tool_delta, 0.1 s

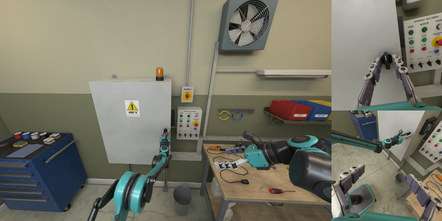R 246 377 377, -59 63 51, 72 11 69, 116. L -2 552 862, 3 -1 100, 100 -2 -3, 32. Camera 1790, 0 37 93, 100 0 0

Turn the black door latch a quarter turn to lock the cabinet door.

R500500500500500500500 L500500492500500497538
